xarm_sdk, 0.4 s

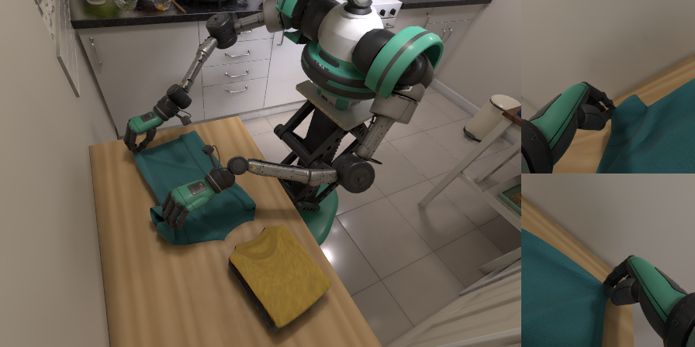R 676 -190 818, 37 4 -93, 93 2 38, 0, tips 12 47 121, 17 59 126, 4 56 126, -12 50 122, -27 51 110. L 685 122 847, 53 3 -85, -85 -4 -53, 0, tips 15 -52 120, 24 -57 126, 4 -48 122, -12 -49 122, -27 -51 109. Base. Camera 749 517 1485, -43 -49 -76, -82 56 11
right.set_servo_cartesian([675.6, -189.5, 818.1, 157.9, -1.5, 91.9])
right.set_gripper_position(0)
right.move_thumb(12.4, 47.0, 121.1)
right.move_index(16.8, 58.6, 125.8)
right.move_middle(3.9, 55.9, 125.8)
right.move_ring(-12.4, 49.9, 121.7)
right.move_little(-27.3, 51.5, 109.5)
left.set_servo_cartesian([685.0, 121.8, 846.7, -147.8, 0.1, -87.1])
left.set_gripper_position(0)
left.move_thumb(15.0, -51.7, 119.7)
left.move_index(24.3, -56.7, 125.7)
left.move_middle(3.7, -48.4, 122.5)
left.move_ring(-12.3, -49.0, 121.8)
left.move_little(-27.2, -50.7, 109.5)
base.move(0.0, 0.0, 0.0)

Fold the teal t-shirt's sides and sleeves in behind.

right.set_servo_cartesian([674.0, -190.8, 821.4, 153.9, -1.6, 92.0])
right.move_thumb(18.7, 70.2, 108.8)
right.move_index(19.4, 37.6, 116.9)
right.move_middle(4.7, 45.5, 120.5)
right.move_ring(-12.4, 49.8, 121.7)
right.move_little(-27.2, 51.5, 109.5)
left.set_servo_cartesian([664.9, 122.0, 846.0, -144.7, 0.3, -87.1])
left.move_thumb(19.2, -70.5, 108.1)
left.move_index(19.9, -38.2, 117.6)
left.move_middle(4.3, -44.5, 120.5)
left.move_little(-27.1, -50.7, 109.5)
